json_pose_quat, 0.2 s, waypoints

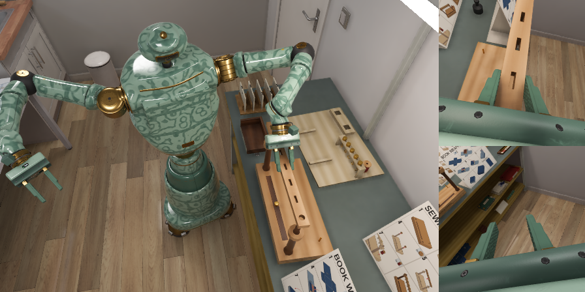R 364 -495 392, 77 36 -53, 42 -91 0, 46. L 545 249 314, 70 -19 -69, -27 -96 -1, 36. Base. Camera 995 -154 1173, -58 21 -79, 39 92 -4
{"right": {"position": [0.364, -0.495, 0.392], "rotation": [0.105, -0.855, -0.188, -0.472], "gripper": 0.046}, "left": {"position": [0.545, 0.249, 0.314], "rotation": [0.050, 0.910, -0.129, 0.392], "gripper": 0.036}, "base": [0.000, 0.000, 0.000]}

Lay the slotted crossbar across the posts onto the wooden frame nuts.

{"right": {"position": [0.363, -0.495, 0.393], "rotation": [0.106, -0.855, -0.188, -0.472]}, "left": {"position": [0.553, 0.239, 0.306], "rotation": [0.051, 0.908, -0.132, 0.393], "gripper": 0.025}}
